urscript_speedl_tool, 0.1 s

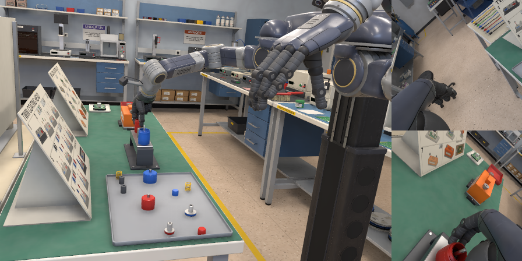R -192 339 1328, -1 100 0, -41 0 91, 23, tips 10 27 124, 25 64 125, 6 66 125, -10 43 56, -22 41 51. L 154 88 551, 0 100 0, 96 0 27, 96, tips 15 12 123, 21 -106 124, 4 -106 125, -13 -107 122, -28 -104 102. Base. Camera 1314, 2 26 97, 100 -8 0

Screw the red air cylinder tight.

speedl(in_tool([0.003, 0.000, -0.009, 0.00, 0.00, 1.17]), a=5) # right
rq_move(233) # right
set_thumb([0.022, -0.003, -0.005]) # right
set_index([0.000, 0.000, 0.000]) # right
set_middle([-0.009, -0.016, 0.001]) # right
set_ring([0.000, 0.000, 0.000]) # right
set_little([0.000, 0.000, 0.000]) # right
speedl(in_tool([0.000, 0.000, 0.000, 0.00, 0.00, 0.00]), a=5) # left
rq_move(0) # left
set_thumb([0.000, 0.000, 0.000]) # left
set_index([0.000, 0.000, 0.000]) # left
set_middle([0.000, 0.000, 0.000]) # left
set_ring([0.000, 0.000, 0.000]) # left
set_little([0.000, 0.000, 0.000]) # left
set_base([0.000, 0.000, 0.00])
